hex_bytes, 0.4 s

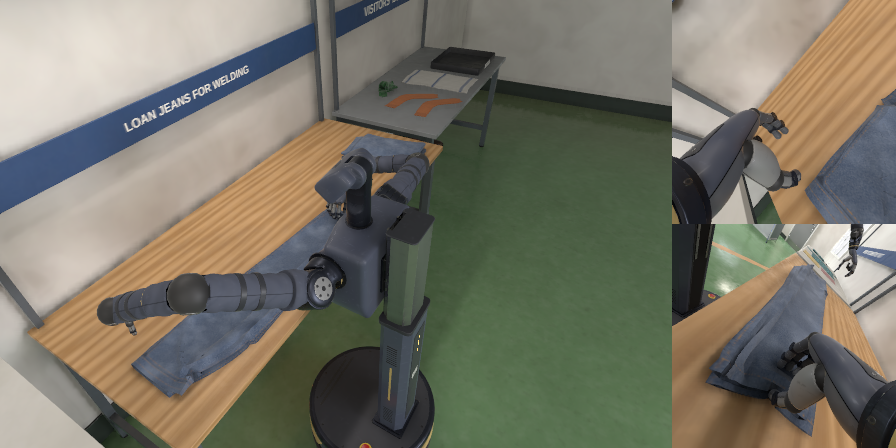R -31 1164 1485, -6 99 -9, -53 -11 -84, 36, tips 14 16 124, 21 65 126, 4 68 125, -12 65 122, -27 69 109. L -680 1031 816, -5 100 7, 61 9 -79, 60, tips 15 -10 124, 24 -84 125, 6 -84 125, -10 -40 66, -21 -39 60. Base. Camera 1184, -3 63 77, 100 4 0

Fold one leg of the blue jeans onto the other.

7FB84580F78D80B806C608018288008007A58028007C18018007AF8017FE7AD801800800800800800800609800800800800800800800800800800800800800800800800800800
